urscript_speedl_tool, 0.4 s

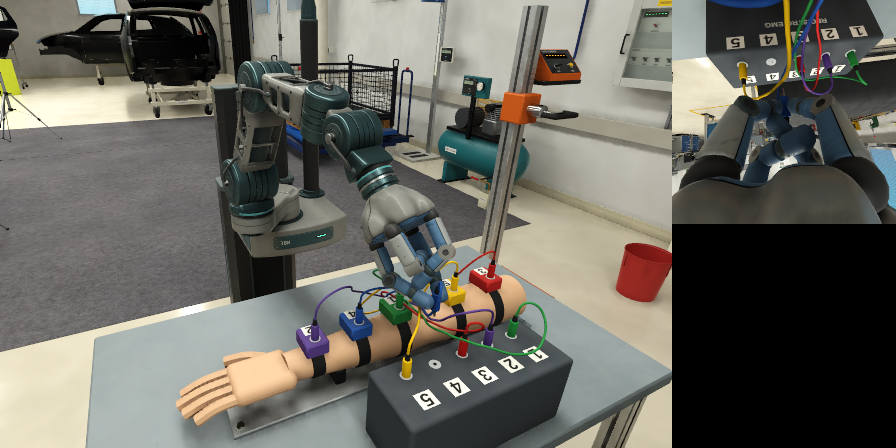R 140 323 479, 44 71 -55, 78 -60 -16, 0, tips 0 -15 159, 19 0 159, 0 -15 129, 24 0 98. Base. Camera 552, 0 42 91, 100 -1 0

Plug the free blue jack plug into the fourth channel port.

speedl(in_tool([0.005, -0.043, 0.097, -0.01, 0.00, 0.00]), a=5)
rq_move(255)
set_thumb([0.000, 0.000, 0.000])
set_index([0.000, 0.000, 0.000])
set_middle([0.000, 0.000, 0.000])
set_ring([0.000, 0.000, 0.000])
set_base([0.000, 0.000, 0.000])
